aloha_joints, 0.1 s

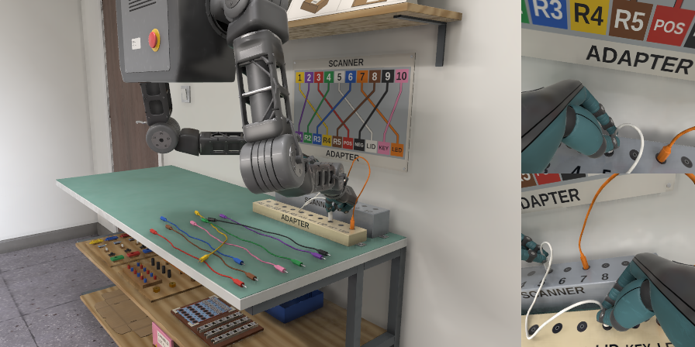R joints -15 23 -24 104 12 -28 59, 435 -108 77, 17 63 -76, 97 -26 0, 0, tips 17 38 125, 16 53 126, 7 44 65, -10 42 57. L joints 6 15 -35 93 -3 -39 78, 540 29 115, 23 -60 -76, -94 -35 0, 0, tips 17 -38 124, 21 -53 126, 6 -44 65, -10 -41 57. Torso joints 527. Base. Camera -510 -971 444, 60 77 -20, 79 -61 0
[0.108, 0.261, -0.617, 1.624, -0.055, -0.688, 1.369, 0.00, 0.017, -0.038, 0.124, 0.021, -0.053, 0.126, 0.006, -0.044, 0.065, -0.010, -0.041, 0.057, -0.260, 0.407, -0.415, 1.816, 0.202, -0.482, 1.023, 0.00, 0.017, 0.038, 0.125, 0.016, 0.053, 0.126, 0.007, 0.044, 0.065, -0.010, 0.042, 0.057, 0.527, 0.000, 0.000, 0.000]

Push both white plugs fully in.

[0.094, 0.262, -0.618, 1.620, -0.064, -0.683, 1.371, 0.00, 0.017, -0.056, 0.117, 0.019, -0.035, 0.118, 0.006, -0.045, 0.063, -0.010, -0.041, 0.057, -0.269, 0.401, -0.417, 1.804, 0.193, -0.477, 1.021, 0.00, 0.017, 0.056, 0.118, 0.020, 0.035, 0.118, 0.007, 0.044, 0.063, -0.010, 0.042, 0.056, 0.526, 0.000, 0.000, 0.000]
